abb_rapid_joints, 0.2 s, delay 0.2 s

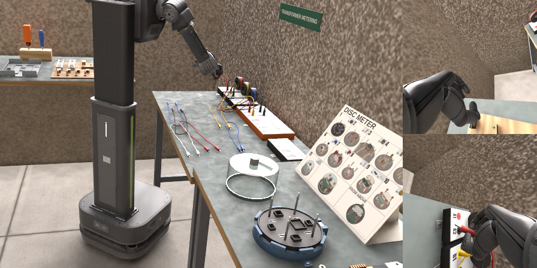R joints 21 29 -40 94 -10 -77 36, 537 -262 104, 1 -47 -88, 100 -8 5, 2, tips 15 28 90, 15 47 92, 5 37 52, -9 36 47, -19 35 43. L joints 18 115 -31 135 74 -33 40, 394 347 350, 0 0 -100, -99 17 0, 11, tips 15 -23 91, 14 -56 92, 5 -37 63, -9 -34 56, -18 -33 50. Torso joints 865. Base. Camera -1530 -1152 731, 83 39 -40, 46 -89 8
T_ROB_R: MoveAbsJ [20.8,29.0,-39.6,93.7,-10.5,-77.2,36.1], vmax, fine, tool0;
T_ROB_R: g_MoveTo 1.8;
T_ROB_R: Set_thumb [15.4,28.0,90.1];
T_ROB_R: Set_index [15.4,47.2,91.6];
T_ROB_R: Set_middle [5.4,37.5,52.5];
T_ROB_R: Set_ring [-8.6,35.7,47.1];
T_ROB_R: Set_little [-18.6,34.8,42.9];
T_ROB_L: MoveAbsJ [18.1,115.1,-31.4,135.4,74.3,-33.0,40.1], vmax, fine, tool0;
T_ROB_L: g_MoveTo 11.1;
T_ROB_L: Set_thumb [14.7,-23.0,90.7];
T_ROB_L: Set_index [14.3,-56.5,91.7];
T_ROB_L: Set_middle [5.4,-36.9,62.5];
T_ROB_L: Set_ring [-8.5,-34.0,55.5];
T_ROB_L: Set_little [-18.3,-32.9,50.0];
Set_torso [865.1];
Set_base [0.0,0.0,0.0];

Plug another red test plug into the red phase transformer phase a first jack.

T_ROB_R: MoveAbsJ [26.0,29.8,-47.2,88.3,-18.2,-71.8,27.2], vmax, fine, tool0;
T_ROB_R: g_MoveTo 0.0;
T_ROB_R: Set_thumb [15.8,35.1,87.0];
T_ROB_R: Set_index [16.9,39.3,87.6];
T_ROB_R: Set_middle [5.4,37.6,53.3];
T_ROB_R: Set_ring [-8.7,35.9,47.0];
T_ROB_R: Set_little [-18.3,34.8,42.8];
T_ROB_L: g_MoveTo 11.0;
T_ROB_L: Set_index [14.5,-56.1,91.3];
T_ROB_L: Set_middle [5.4,-36.4,61.9];
T_ROB_L: Set_ring [-8.6,-34.2,54.8];
T_ROB_L: Set_little [-18.2,-32.9,50.1];
Set_base [0.0,-0.1,0.0];
